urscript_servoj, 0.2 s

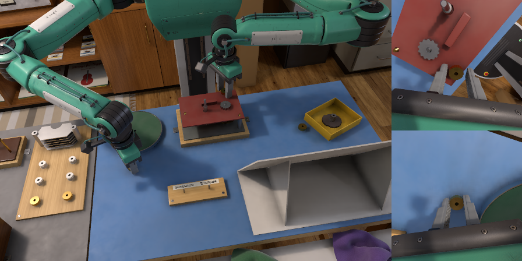R joints 81 48 -92 101 82 -84 -63, 585 -258 14, -1 -2 -100, -90 -44 2, 24. L joints 87 28 -89 127 88 -91 34, 399 54 97, 0 1 -100, -90 -43 0, 34. Torso joints 599. Base. Camera 1145 -76 784, -65 2 -76, 12 99 -7
servoj([1.4195, 0.8431, -1.6104, 1.7611, 1.4386, -1.4574, -1.1021]) # right
rq_move(200) # right
servoj([1.5235, 0.4955, -1.5610, 2.2169, 1.5299, -1.5904, 0.5974]) # left
rq_move(176) # left
set_torso([0.599])
set_base([0.000, 0.000, 0.0000])

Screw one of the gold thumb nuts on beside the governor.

servoj([1.4201, 0.8433, -1.6101, 1.7617, 1.4403, -1.4583, -1.1020]) # right
rq_move(254) # right
servoj([1.5252, 0.4965, -1.5573, 2.2177, 1.5289, -1.5944, 1.1206]) # left
set_torso([0.597])
